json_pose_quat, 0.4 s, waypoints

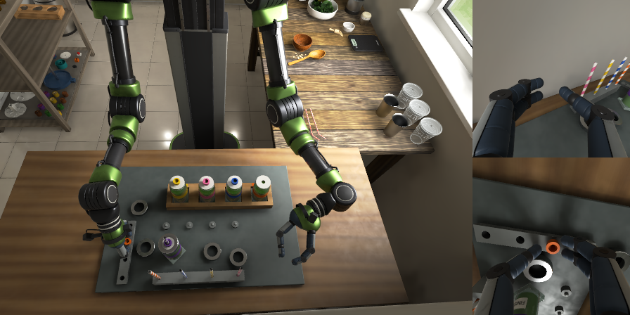R 670 -217 893, 0 0 -100, -97 -26 0, 30, tips 0 -24 146, 12 23 146, -12 23 147. L 753 282 1022, 85 -49 -21, -50 -87 0, 24, tips 0 21 146, 12 -20 147, -12 -20 147. Base. Camera 890 77 1808, -50 7 -86, 4 100 6
{"right": {"position": [0.670, -0.217, 0.893], "rotation": [0.001, -0.792, 0.610, -0.001], "gripper": 0.030, "thumb": [0.000, -0.024, 0.146], "index": [0.012, 0.023, 0.146], "middle": [-0.012, 0.023, 0.147]}, "left": {"position": [0.753, 0.282, 1.022], "rotation": [0.161, 0.753, -0.200, 0.606], "gripper": 0.024, "thumb": [0.000, 0.021, 0.146], "index": [0.012, -0.020, 0.147], "middle": [-0.012, -0.020, 0.147]}, "base": [0.000, 0.000, 0.000]}

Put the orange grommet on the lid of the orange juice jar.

{"right": {"position": [0.671, -0.218, 0.892], "rotation": [0.001, -0.792, 0.610, -0.002], "gripper": 0.026, "thumb": [0.000, -0.020, 0.146], "index": [0.012, 0.019, 0.146], "middle": [-0.012, 0.019, 0.147]}}
